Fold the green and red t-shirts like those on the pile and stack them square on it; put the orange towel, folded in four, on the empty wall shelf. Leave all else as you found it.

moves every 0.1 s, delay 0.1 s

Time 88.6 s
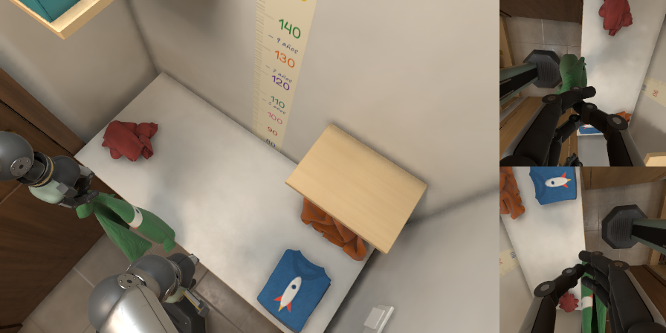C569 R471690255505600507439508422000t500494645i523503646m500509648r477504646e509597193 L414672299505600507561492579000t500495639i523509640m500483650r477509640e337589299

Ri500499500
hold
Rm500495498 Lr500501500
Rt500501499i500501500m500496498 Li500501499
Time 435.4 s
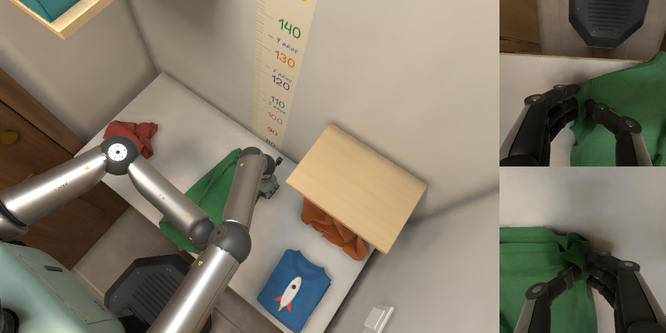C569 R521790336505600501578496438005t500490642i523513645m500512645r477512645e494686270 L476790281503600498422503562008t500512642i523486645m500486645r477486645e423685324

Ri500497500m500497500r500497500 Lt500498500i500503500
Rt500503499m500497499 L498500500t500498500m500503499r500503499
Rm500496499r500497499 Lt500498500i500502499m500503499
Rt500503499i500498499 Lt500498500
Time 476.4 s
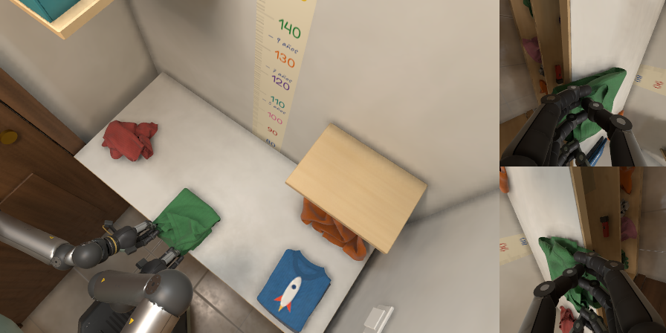C569 R444784274543570557449571450000t500494645i523496645m500511648r477498644e463682244 L421784297554570546546430554000t500507645i523503644m500490648r477503644e306738296

hold
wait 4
R501499500 L500500500 B499500500
R501499502 L501500501 B497499500
R502499503 L502499503 B495499500
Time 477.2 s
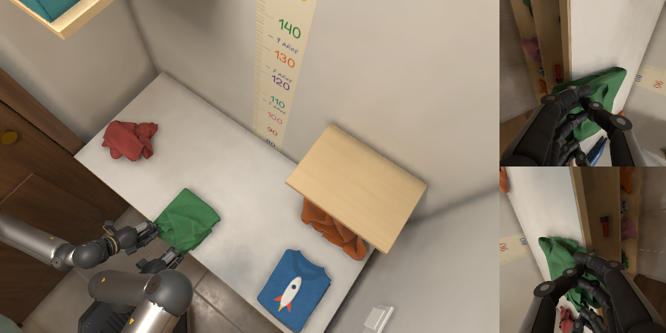C569 R444784274543570557449571450000t500494645i523496645m500511648r477498644e464682244 L421784297554570546546430554000t500507645i523503644m500490648r477503644e306738296

R503499504 L503498504 B493499500
R503499506 L504498506 B491498500
R503499508 L504499507 B490497500
R505499508 L504499508 B489497500
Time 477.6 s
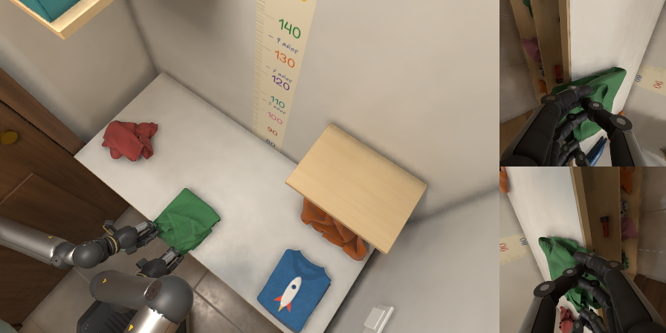C569 R444784274543570557449571451000t500494645i523496645m500511648r477498644e464681240 L421784297554571546546430554000t500507645i523503644m500490648r477503644e303739292

R506499509 L505499510 B487497500
R505499511 L506499511 B486497500
R505499512 L506499511 B486497500
R506499513 L506499512 B485497499
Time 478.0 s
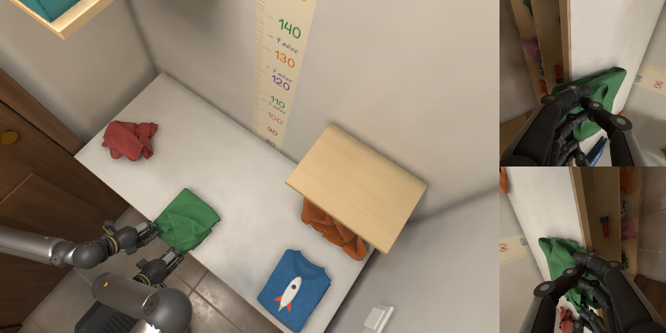C569 R444784274543570556449571450000t500494645i523496645m500511648r477498644e464679234 L421784296554571546546430554000t500507645i523503644m500490648r477503644e300741284

R506499512 L506499512 B485497499
R506499512e500491500 L506500512501500500500 B485497500
R506499512e500492500 L506499512 B485496500
R506499513 L506499513 B485496500
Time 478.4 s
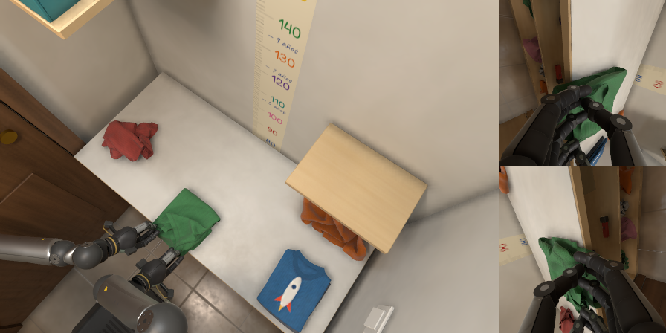C569 R444784274543570557449571451000t500494645i523496645m500511648r477498644e462676227 L420784296554571546546430554000t500507645i523503644m500490648r477503644e299743277

R506498512 L506499511 B486497500
R505498510 L506499511e507505495 B487497500
R504500510 L505499511 B487497500
R504500508 L504499508 B489498500
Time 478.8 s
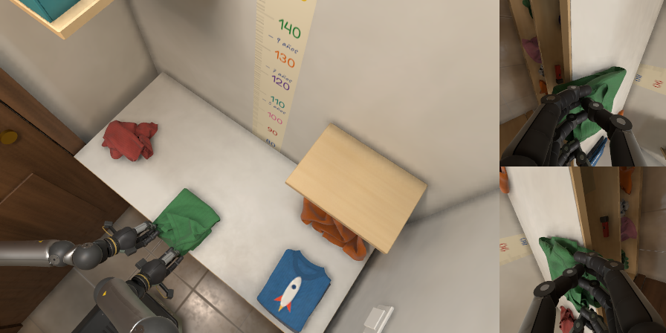C569 R444784274543570556449571451000t500494645i523496645m500511648r477498644e460674221 L421784296554570546546429554000t500507645i523503644m500490648r477503644e299744269

R504499507 L504498507 B491498500
R503499506 L503499506500499500500 B492498500
R503499504 L503500505 B494499500
R502499502 L502499502 B496499500
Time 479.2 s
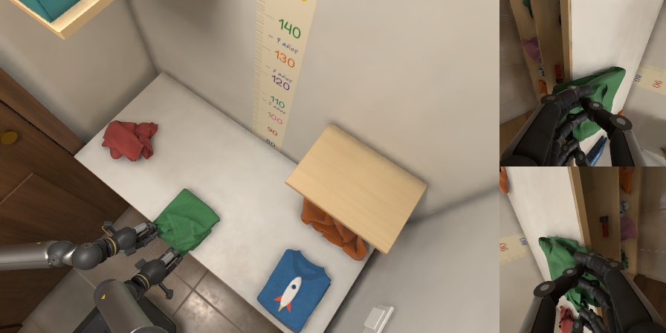C569 R444784274543571556449570450000t500494645i523496645m500511648r477498644e458673217 L420784296554570546546430554000t500507645i523503644m500490648r477503644e299745265

hold
R500499500 L500499500
hold
hold
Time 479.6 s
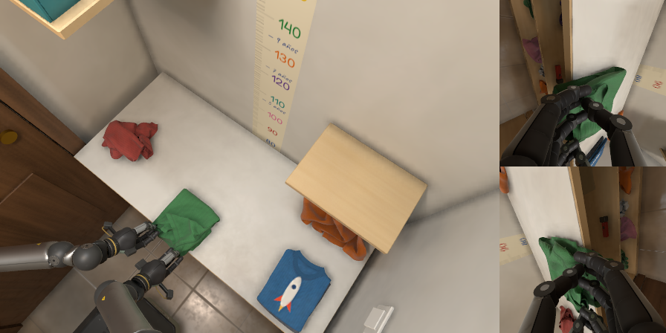C569 R444784273543571557449570451000t500494645i523496645m500511648r477498644e458673216 L420784296554571546546430554000t500507645i523503644m500490648r477503644e299745264

hold
hold
hold
Le501493510
L501499498e502484523
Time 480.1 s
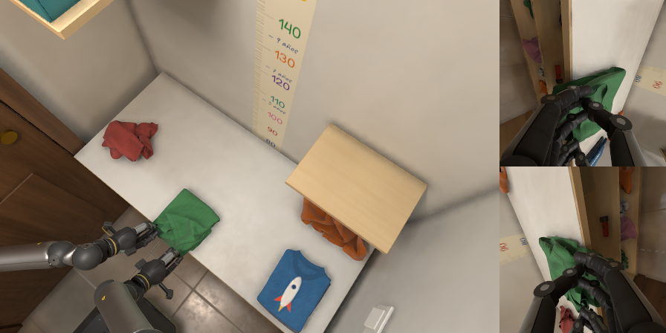C569 R444784274543571557449570451000t500494645i523496645m500511648r477498644e458673216 L420784296554571546546430554000t500507645i523503644m500490648r477503644e299745264

Le503479528
Le504478527
Le505476526
L500500498e507476525
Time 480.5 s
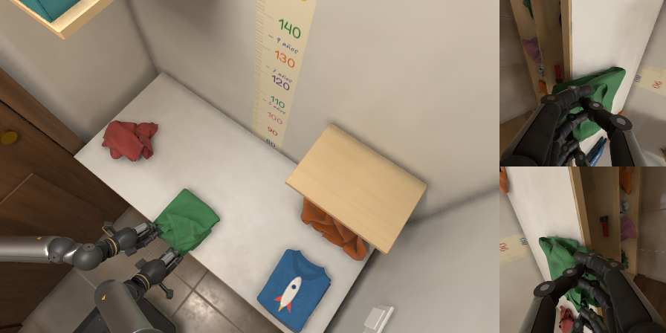C569 R444784274543571556449570450000t500494645i523496645m500511648r477498644e458673216 L420784296554570547546429554000t500507645i523503644m500490648r477503644e300736275

Le508477523
Le509477521
L501499498e511477519
Le512475519
